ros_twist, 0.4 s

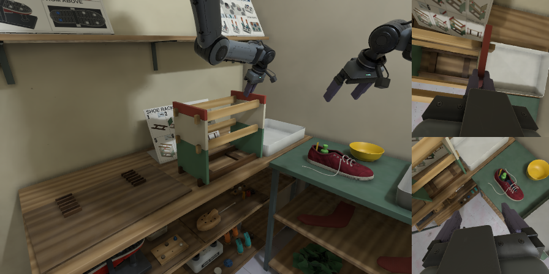R 329 -135 405, 49 28 -83, 50 -87 0, 94. L 635 222 341, 23 38 -90, 86 -51 0, 13. Base. Camera -518 46 565, 88 31 -37, 32 -95 -3

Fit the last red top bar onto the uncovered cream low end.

right_twist: {linear: {x: 0.000, y: 0.000, z: 0.000}, angular: {x: 0.00, y: 0.00, z: 0.00}}
right_gripper: {position: 0.094}
left_twist: {linear: {x: 0.000, y: 0.000, z: 0.000}, angular: {x: 0.00, y: 0.00, z: 0.00}}
left_gripper: {position: 0.036}
cmd_vel: {linear: {x: 0.000, y: 0.000}, angular: {z: 0.000}}
